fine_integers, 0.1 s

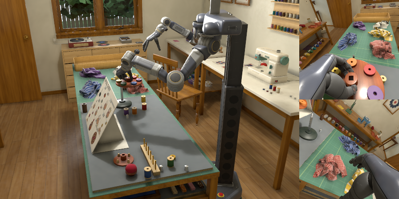R 439 -363 318, 0 0 -100, 97 26 0, 96, tips 15 -12 123, 21 106 124, 4 106 125, -13 107 122, -28 104 102. L 563 112 244, -27 -40 -87, -83 56 0, 27, tips 16 -25 124, 24 -67 125, 6 -67 125, -10 -43 56, -22 -42 51. Base. Camera 300 1837 841, 7 -92 -39, -100 -7 -2
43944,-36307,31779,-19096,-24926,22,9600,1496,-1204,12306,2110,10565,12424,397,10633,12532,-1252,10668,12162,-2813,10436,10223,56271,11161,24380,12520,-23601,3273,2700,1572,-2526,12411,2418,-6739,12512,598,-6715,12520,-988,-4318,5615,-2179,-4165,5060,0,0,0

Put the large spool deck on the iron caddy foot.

43962,-36394,31748,-19091,-24924,15,9600,1492,-1200,12307,2113,10562,12425,393,10631,12533,-1256,10666,12164,-2816,10434,10224,59671,6031,25365,12483,-23757,3211,1228,1714,-4522,11804,2270,-5754,12235,576,-5758,12193,-1009,-4260,5585,-2131,-4124,5141,-1,4,1
